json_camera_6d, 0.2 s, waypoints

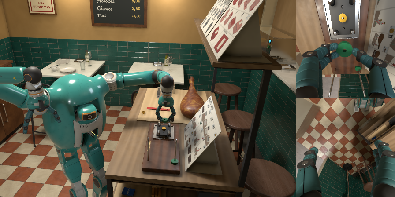R -478 117 1091, -2 91 42, 73 -28 63, 126, tips 0 -75 146, 12 74 147, -12 74 147. L 101 120 1423, -2 91 42, 98 11 -18, 29, tips 0 23 145, 12 -24 146, -12 -23 146. Base. Camera 1767, 1 -91 -42
{"right": {"position": [-0.478, 0.117, 1.091], "rotation": [-0.688, -0.315, 0.654, 0.726, -0.278, 0.629], "gripper": 0.126, "thumb": [0.000, -0.075, 0.146], "index": [0.012, 0.074, 0.147], "middle": [-0.012, 0.074, 0.147]}, "left": {"position": [0.101, 0.120, 1.423], "rotation": [0.210, -0.410, 0.888, 0.978, 0.106, -0.182], "gripper": 0.029, "thumb": [0.000, 0.023, 0.145], "index": [0.012, -0.024, 0.146], "middle": [-0.012, -0.023, 0.146]}, "base": [0.000, 0.000, 0.000]}

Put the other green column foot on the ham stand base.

{"right": {"position": [-0.478, 0.117, 1.091], "rotation": [-0.688, -0.314, 0.655, 0.726, -0.279, 0.629], "gripper": 0.126, "thumb": [0.000, -0.075, 0.146], "index": [0.012, 0.074, 0.147], "middle": [-0.012, 0.074, 0.147]}, "left": {"position": [0.076, 0.127, 1.365], "rotation": [0.183, -0.411, 0.893, 0.983, 0.094, -0.158], "gripper": 0.014, "thumb": [0.000, 0.015, 0.142], "index": [0.012, -0.017, 0.144], "middle": [-0.012, -0.017, 0.145]}, "base": [0.000, 0.000, 0.000]}
